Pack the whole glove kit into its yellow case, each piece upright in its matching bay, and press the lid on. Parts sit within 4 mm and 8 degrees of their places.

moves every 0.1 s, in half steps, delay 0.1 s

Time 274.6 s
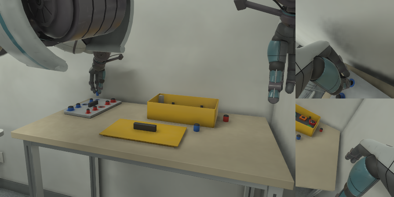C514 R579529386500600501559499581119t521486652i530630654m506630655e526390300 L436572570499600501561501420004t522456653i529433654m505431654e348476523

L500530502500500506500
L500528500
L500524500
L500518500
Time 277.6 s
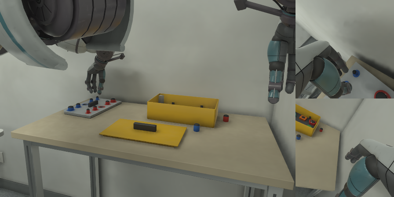C514 R580529386500600501559499581119t521486652i530630654m506630655e527390299 L436570561498600501573502431029t521467653i530418654m505417655e351476524

L499498428500464498500
L501500436498468498500
L500502446498472500500
L499502460500480500500
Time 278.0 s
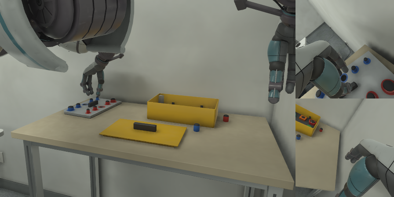C514 R580529386500600501559499581119t521486652i530630654m506630655e526390300 L436569545500600501588500453029t521467653i530418654m505417655e354477525

L500504472500486500500
L501504486
hold
L500500500
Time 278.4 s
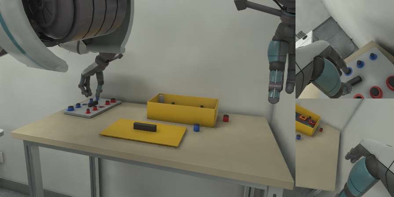C514 R580529386500600501559499581119t521486652i530630654m506630655e526390300 L436569540500600501592500461029t521467653i530418654m505417655e355479525

hold
L500502500e502496500
L500512498498498500500e504498502
Re500500500 L500524498e506506502
L498536500e506516502
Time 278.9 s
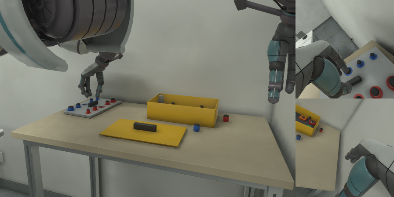C514 R580529386500600501559499581119t521486652i530630654m506630655e526390300 L436570540500600501592500461029t521467653i530418654m505417655e356478525

L500540502e508516503
Re502500500 L498540498e508514503
L500528498
L500514500
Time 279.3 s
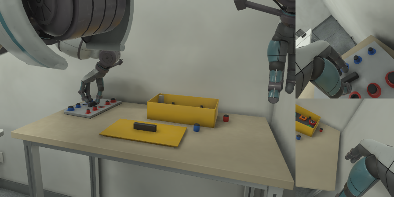C514 R580529386500600501559499581119t521486652i530630654m506630655e527390299 L436578540500600500592500462029t521467653i530418654m505417655e357481526

hold
L500500500
hold
hold
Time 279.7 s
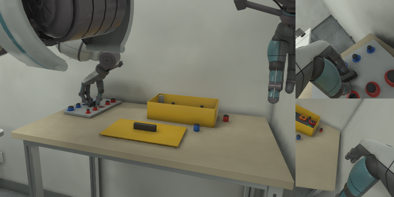C514 R580529386500600501559499581119t521486652i530630654m506630655e526390300 L436579540500600500592500462029t521467653i530418654m505417655e358482526

hold
Lt500497500i500502500m500504500
Lt500496500i500504500m500505500
Lm500505500
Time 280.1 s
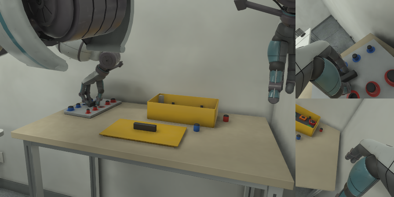C514 R580529386500600501559499581119t521486652i530630654m506630655e526390300 L436580540500600500592500462028t521466653i530418654m505417655e358482526

Lt500497500i500504500m500505500
Lt500497500i500504500m500505500
Lt500497500i500504500m500505500
Lt500497500i500504500m500506500
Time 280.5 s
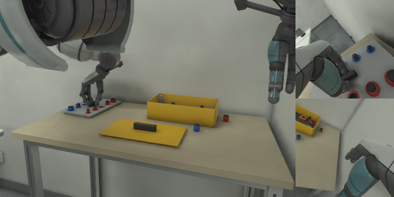C514 R580529386500600501559499581119t521486652i530630654m506630655e526390300 L436580540500600500592500462016t522461653i530424654m505425655e358482526

Lt500497500i500504500m500500499
Lt500497500i500504500
Lt500501500i500505500
Lt501491497i500506498m501505499
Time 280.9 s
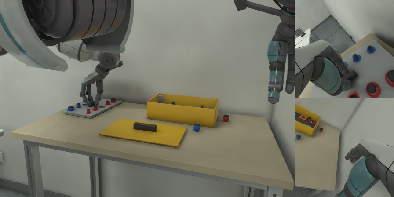C514 R580529386500600501559499581119t521486652i530630654m506630655e526390300 L436579540500600500592500462012t522459653i530427655m505426654e358482526

Lt502479493i500512495m501509498
Lt503470488i499517492m501512496
Lt503471489m500509496
L500494500i499517493m500510496
L500484500
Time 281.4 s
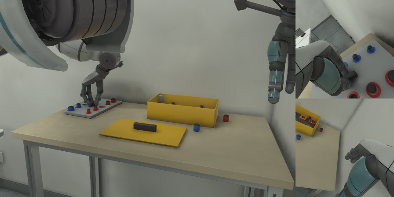C514 R580529386500600501559499581119t521486652i530630654m506630655e526390300 L436580540500600500592500462008t522457652i529429654m506429654e358482526

L504468498500502500500
L508454495500504500500
L521440486500510500500
L536434475500516500500e516468503
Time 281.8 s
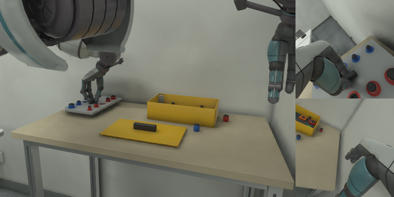C514 R580529386500600501559499581119t521486652i530630654m506630655e526390300 L436576540500600500592500461008t522457653i528429654m505429654e357480526

Re500500500 L551436466500522500500e532464504
L561444460500526500500e544468507
L567450461500528500500e548472508
L569462457498530500500e558476506
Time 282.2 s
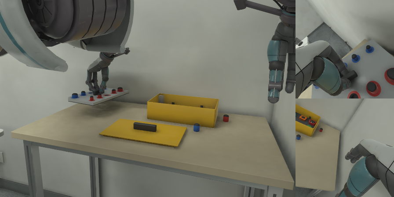C514 R580528386500600501559499581119t521486652i530630654m506630655e526390300 L446561534501600501585500447008t522457653i528429654m505429654e363473527

L571464457500532500500e558472506
L573468457500532500500e570448501
L575470459500532500500e574444498
L577474462498532500500e566460497
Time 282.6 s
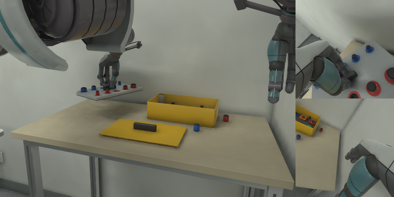C514 R580529387500600501559499581119t521486652i530630654m506630655e526390300 L461554525500600500571500429008t522457653i528429654m505429654e376466528

L579476464498532498500e562476497
L581478468500534498500e560480496
L580480472500534498500e561482494
L582484472500532500500e558490496
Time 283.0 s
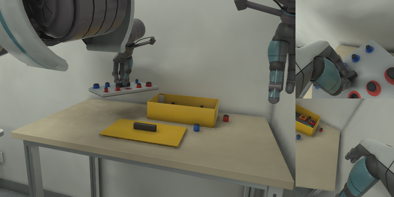C514 R580529386500600501559499581119t521486652i530630654m506630655e526390300 L478550517500600500552500415008t522457653i528429654m505429654e390460527

L584482476500532498500e559490492
L586488478500534498500e555490492
L587490484498534498500t502473489m501510495e553488490
L587490488500534498500e551490490
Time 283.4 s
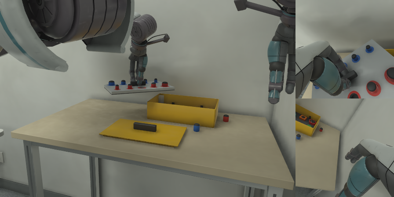C514 R580529386500600501559499581119t521486652i530630654m506630655e526390300 L493547512500600500533500406008t522457653i528429654m505429654e403457526

L587494490500534498500e551500490
L591496493500534498500e547502491
L591500495500534498500e547518493
L592502499500534498500
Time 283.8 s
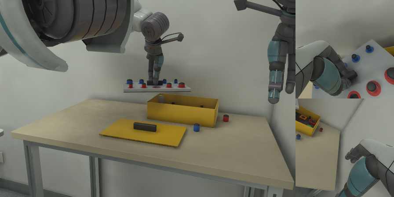C514 R580529386500600501559499581119t521486652i530630654m506630655e526390300 L514546509499600500506500400008t522457652i528429654m506429654e415457524

L590510501500534498500
L592512503500534498500
L584522504500530498500e539522493
L572528503500526496500e535520493
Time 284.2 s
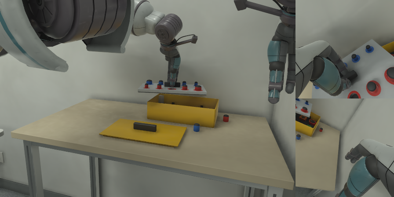C514 R580529386500600501559499581119t521486652i530630654m506630655e526390300 L531547509499600500484500401008t522457652i528429654m506429654e425461522

L550532504500518496500e524522496
L528530502500510498500e514520499
L510524503500504498500e506518502
Le500506502
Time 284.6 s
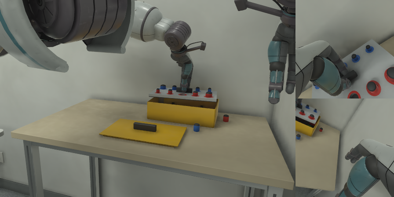C514 R580529386500600501559499581119t521486652i530630654m506630655e526390300 L545554510499600500467500405008t522457652i528429654m506429654e432466520

hold
hold
hold
L498506500500504500500
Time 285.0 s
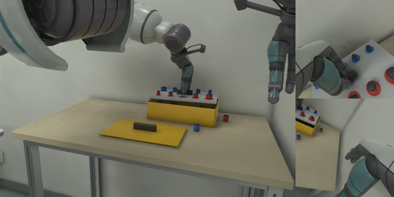C514 R580529386500600501559499581119t521486652i530630654m506630655e526390300 L545556510500600500467500406008t522457652i528429654m506429654e432467521

L498514500502506500500
L498518500502506498500
L500518500502506498500
L498518500t501473490
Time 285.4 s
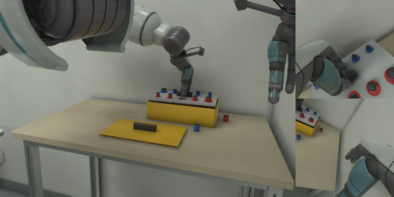C514 R580529386500600501559499581119t521486652i530630654m506630655e526390300 L545558510500600501464501407008t522457652i528429654m506429654e431468521

L498520500
L500520500e506504498
L500520500
L500516498
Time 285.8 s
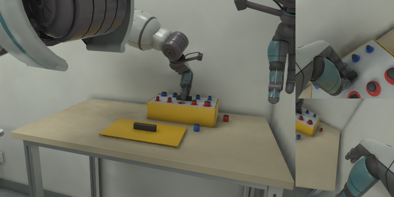C514 R580529386500600501559499581119t521486652i530630654m506630655e526390300 L545563510501600502462502407008t521457653i528429654m506429654e432471521

L500518498
L500518500
L500518500
hold
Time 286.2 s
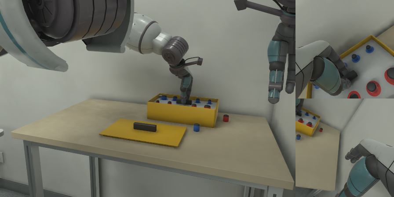C514 R580529386500600501559499581119t521486652i530630654m506630655e526390300 L545567510501600502462502407008t521457653i528429654m506429654e433473521

L500502498
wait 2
L498502500t500486496i501509497m500506498
Lt499500500i500501500m500501500
Lt500501500i500499500m500499500
L500502500
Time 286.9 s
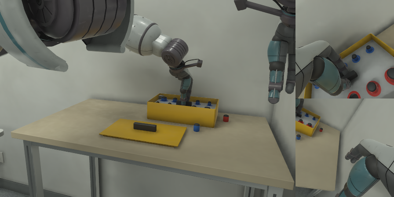C514 R580529386500600501559499581119t521486652i530630654m506630655e526390300 L545569510501600502462502407009t521458653i529428655m505429654e433474521

Lt500500499i500499499m500499499
Lt500501500m500499500
Lt500504500i499495500m500495500
Lt500508500i500491500m500491500
